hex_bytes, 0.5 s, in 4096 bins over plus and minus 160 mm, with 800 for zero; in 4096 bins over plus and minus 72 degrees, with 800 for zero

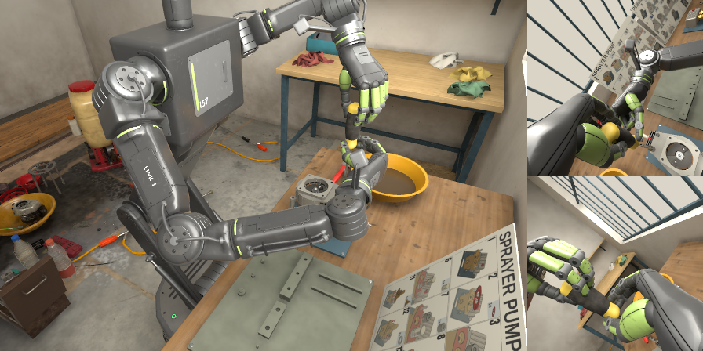R 188 391 634, -25 0 97, 97 1 25, 19, tips 15 30 125, 23 64 125, 5 64 125, -10 43 56, -22 42 51. L 182 326 643, -1 100 0, -44 0 90, 23, tips 15 -29 124, 21 -67 126, 4 -67 125, -13 -61 122, -28 -63 110. Base. Camera 1476, -1 60 80, 100 2 0

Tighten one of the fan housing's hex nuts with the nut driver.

7FD7FE80B676804804F3B80080080080080080080080080080080080080080080080B8087FF7FD802989EDB8097B97CD7FD8377E28038337E9800800800800800800800800800
